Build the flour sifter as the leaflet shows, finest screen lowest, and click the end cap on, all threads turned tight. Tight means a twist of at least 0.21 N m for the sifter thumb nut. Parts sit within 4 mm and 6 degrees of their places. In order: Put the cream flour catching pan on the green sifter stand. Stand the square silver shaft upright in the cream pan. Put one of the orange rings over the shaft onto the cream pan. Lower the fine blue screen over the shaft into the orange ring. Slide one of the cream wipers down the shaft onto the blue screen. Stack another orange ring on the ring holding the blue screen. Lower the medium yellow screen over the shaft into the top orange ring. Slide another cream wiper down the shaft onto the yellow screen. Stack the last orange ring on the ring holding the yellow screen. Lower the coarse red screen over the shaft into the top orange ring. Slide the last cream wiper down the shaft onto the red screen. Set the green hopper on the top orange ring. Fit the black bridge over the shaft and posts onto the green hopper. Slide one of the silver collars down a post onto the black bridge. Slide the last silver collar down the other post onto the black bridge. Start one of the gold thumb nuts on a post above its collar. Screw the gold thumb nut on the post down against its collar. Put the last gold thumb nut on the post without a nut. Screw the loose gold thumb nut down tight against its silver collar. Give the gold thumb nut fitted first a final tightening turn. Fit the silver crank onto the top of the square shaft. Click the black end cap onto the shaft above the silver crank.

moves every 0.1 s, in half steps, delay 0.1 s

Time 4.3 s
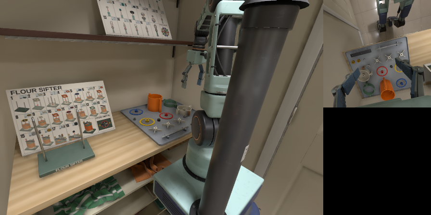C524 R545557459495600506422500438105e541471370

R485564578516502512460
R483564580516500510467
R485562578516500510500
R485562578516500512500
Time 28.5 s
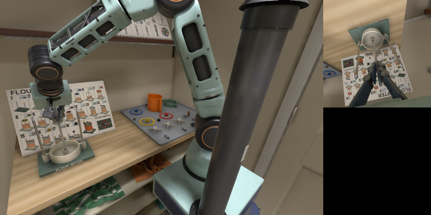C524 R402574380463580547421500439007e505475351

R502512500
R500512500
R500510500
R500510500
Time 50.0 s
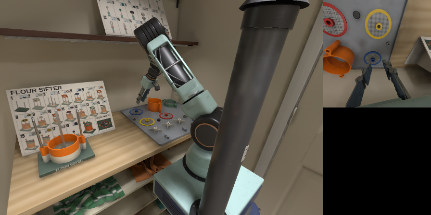C524 R468594494463590524447501415040e489504397

R456548554502496502500e490564550
R474548530502498502500
R490544512
R496526502
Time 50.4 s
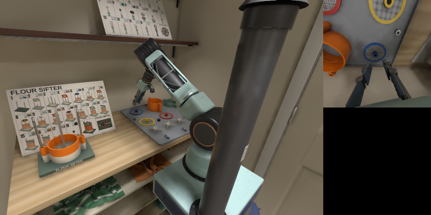C524 R461604504463590522450501413040e488515405

R498508500502500500500
hold
hold
R498512500
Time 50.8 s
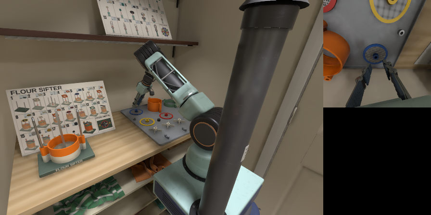C524 R461607504462590523451501413040e488515405

R498526500
R500534500
R502532500
R500528498
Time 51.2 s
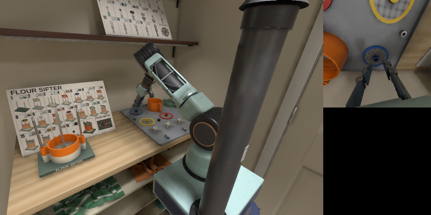C524 R461612504462590523451501413040e487517406

R500526500
R500516500
hold
hold
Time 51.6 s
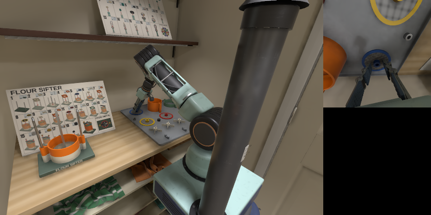C524 R461617504462590523451501413040e487519407

R498500500500500500460
R500500500
hold
hold
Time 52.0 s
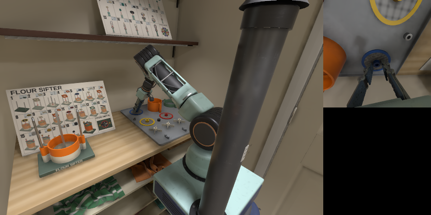C524 R461616504462590523450501413023e487519407

hold
hold
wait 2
Re488510496
Re474524492
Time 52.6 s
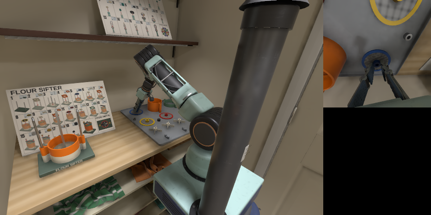C524 R461616504462590523450501413023e486520407

Re468532490
R500500502e468538490
R502500502e468542490
Re470542490
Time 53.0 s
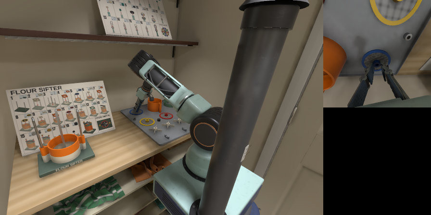C524 R461616504462590522451501413023e481525405

R502482498
R506460492
R524446472
R542450448500502500500
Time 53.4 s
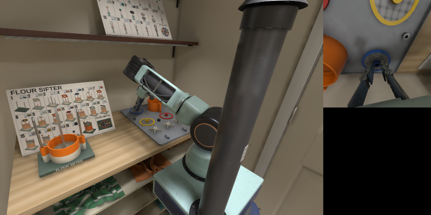C524 R461612503462590523451502413023e477528402

R555460428498504500500e494438446
R563468420e494442444
R563474416498502498500e500444446
R563476412498502498500e504444444
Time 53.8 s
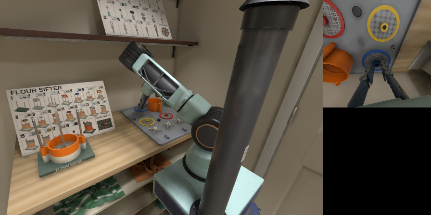C524 R472603489462589524449502414023e476514391

R555474408498504498500e506448438
R545470406e511446432
R529466402496502498500e511448420
R513462400496504500500e513450408
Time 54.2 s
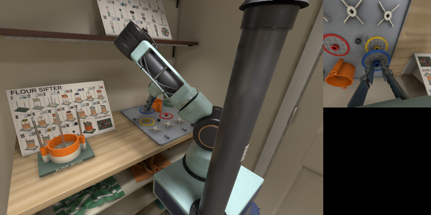C524 R485596467463589526446502416023e478498372

R495458402e513456396
R481456404498502498500e511466388
R471456406498504498500e509480382
R463456412e509494382
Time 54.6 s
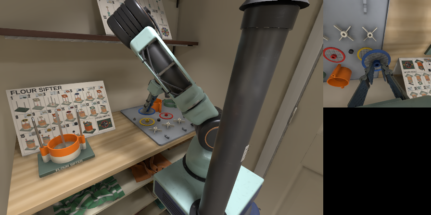C524 R484587448463589526444501417023e480492354

R459454412496502500500e507508382
R459454412496504500500e507520384
R459454412e509528384
R459454412498502500500e511536388
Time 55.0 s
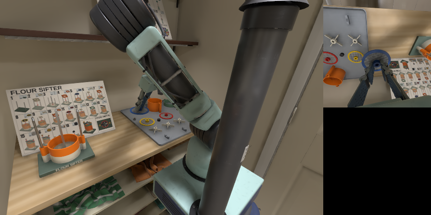C524 R474576426464590526441500419023e482495320

R459452412498502500500
R459452412498502500500
R459454414498502500500
R455454412498504500500
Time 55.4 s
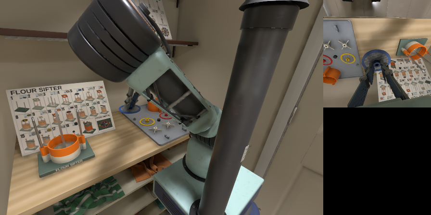C524 R465565407464589527439500420023e487505298

R449454416e523552428
R441456420500502498500
R427466429498504498500e502550460
R414474441498504500500e488546478
